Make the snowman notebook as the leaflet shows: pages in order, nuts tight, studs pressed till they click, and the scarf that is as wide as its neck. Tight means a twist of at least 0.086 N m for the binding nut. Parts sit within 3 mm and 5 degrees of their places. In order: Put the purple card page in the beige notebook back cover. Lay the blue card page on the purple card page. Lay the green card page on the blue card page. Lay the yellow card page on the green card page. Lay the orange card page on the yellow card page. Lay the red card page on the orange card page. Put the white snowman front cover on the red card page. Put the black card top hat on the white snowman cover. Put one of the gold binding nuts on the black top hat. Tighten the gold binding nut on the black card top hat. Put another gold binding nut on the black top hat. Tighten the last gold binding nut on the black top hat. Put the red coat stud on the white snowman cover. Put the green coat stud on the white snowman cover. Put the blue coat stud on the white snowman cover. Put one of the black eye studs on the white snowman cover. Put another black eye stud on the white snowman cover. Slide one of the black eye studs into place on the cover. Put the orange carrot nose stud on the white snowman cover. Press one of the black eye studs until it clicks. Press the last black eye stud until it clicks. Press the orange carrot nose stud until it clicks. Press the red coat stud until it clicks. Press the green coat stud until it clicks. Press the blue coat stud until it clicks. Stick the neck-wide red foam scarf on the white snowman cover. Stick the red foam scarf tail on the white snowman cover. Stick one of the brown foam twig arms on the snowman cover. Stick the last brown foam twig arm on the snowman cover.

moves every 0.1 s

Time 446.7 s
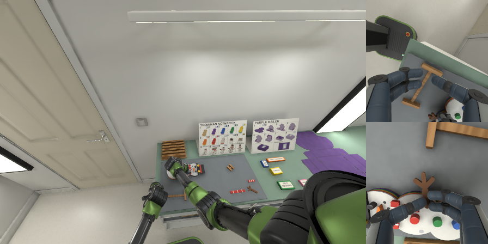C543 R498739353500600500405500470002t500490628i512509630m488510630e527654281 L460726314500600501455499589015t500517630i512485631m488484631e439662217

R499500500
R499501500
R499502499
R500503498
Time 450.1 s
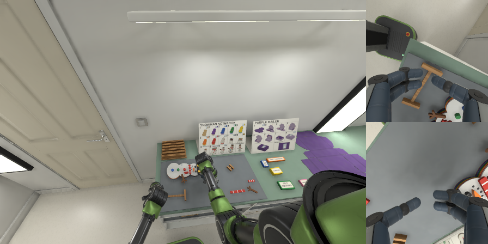C543 R546731344499600506417495556021t500480629i512519630m488518631e546660267 L460726314500600501455499589015t500517630i512485631m488484631e439662217

R586499481509546500500
R585499481509546500500
R585499481509546500500
R585499482509546500500
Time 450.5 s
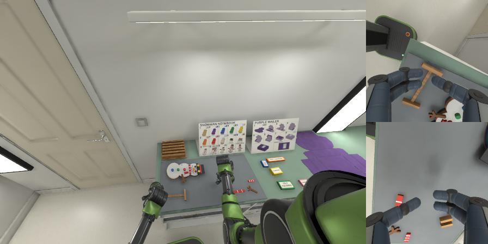C543 R573731339503599516454487588021t500480629i512519630m488518631e551661262 L460726314500600501455499589015t500517630i512485631m488484631e438662217

R585499482508545500500
R585499482507545500500
R585499482505545501500
R584501483503545502500
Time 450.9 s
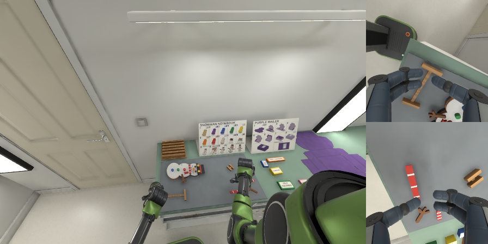C543 R600731334511597520501480598021t500480629i512519630m488518631e555661263 L460726314500600501455499589015t500517630i512485631m488484631e438662217

R581505484500543504500
R572510486495538507500
R561514489490532510500
R544513492489523511500
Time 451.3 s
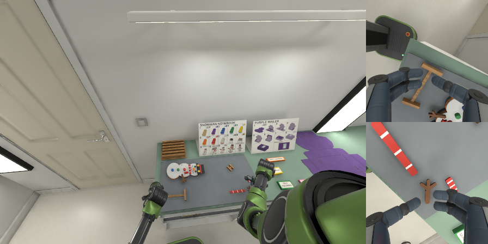C543 R622735330509599510541487590021t500480629i512519630m488518631e568657274 L460726314500600501455499589015t500517630i512485631m488484631e438662217

R529510494490515509500
R515505496493508506500
hold
R501499498
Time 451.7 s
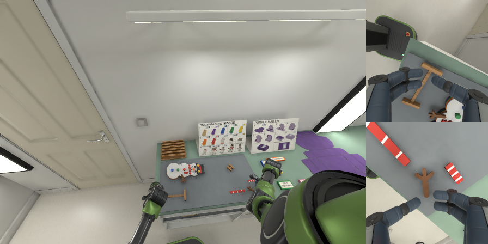C543 R627737329503600502550497587021t500480629i512519630m488518631e579651282 L460726314500600501455499589015t500517630i512485631m488484631e438662217

hold
hold
hold
R500505500500500501500
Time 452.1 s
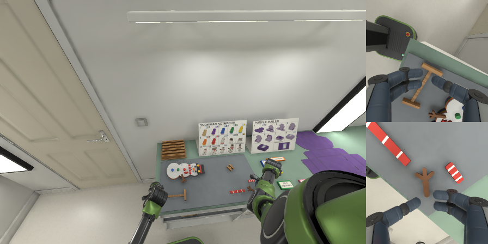C543 R627737329502600502550497586021t500480629i512519630m488518631e580650283 L460726314500600501455499589015t500517630i512485631m488484631e438662217

R499510500
R499517499499500502500
R499520499499500502500
R499518499
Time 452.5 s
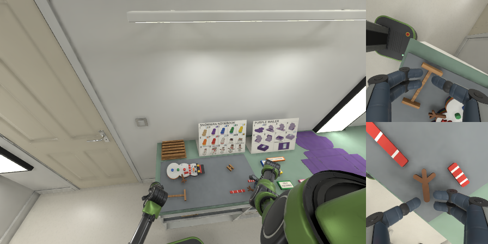C543 R627742329500600501550499586021t500480629i512519630m488518631e583648286 L460726314500600501455499589015t500517630i512485631m488484631e438662217

R499514499
hold
hold
hold
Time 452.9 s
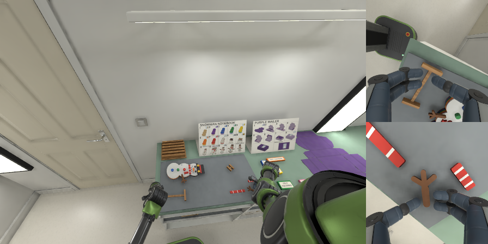C543 R627745329500600501550500586021t500480629i512519630m488518631e585645289 L460726314500600501455499589015t500517630i512485631m488484631e438662217

Rt500504500i500496500m500496500
Rt500505500i500495500m500495500
Rm500495500
Rt500505500i500495500m500495500
Rt500505500i500495500m500495500
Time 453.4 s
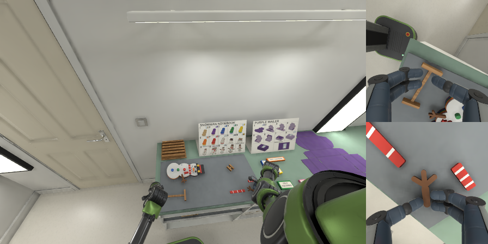C543 R627745329500600501550500586011t500486629i512514630m488513631e585645289 L460726314500600501455499589015t500517630i512485631m488484631e438662217

Rt500505500i500495500m500495500
Rt500500501i500495500m500500499
Rt500501499i500500499m500499499
Rt500503497i500498498m500498498
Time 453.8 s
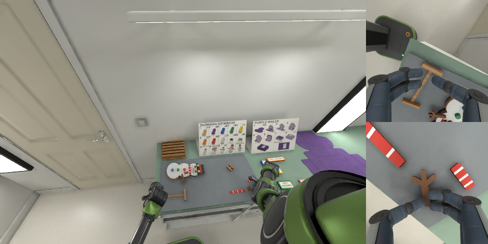C543 R627745329500600501550499586006t500488630i512511631m488511630e585646289 L460726314500600501455499589015t500517630i512485631m488484631e438662217

Ri500499498
Rt500503499i500498499m500497499
Rm500497499
Rt500503499i500497499m500496499
Rm500496498
Rt500504498i500496498m500495498
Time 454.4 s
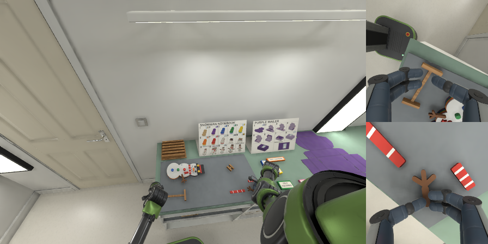C543 R627745329500600500550500586003t500490628i512510630m488510631e585646289 L460726314500600501455499589015t500517630i512485631m488484631e438662217

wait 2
R499497499
R499493499
R496487500503501498500
R491480501507503495500
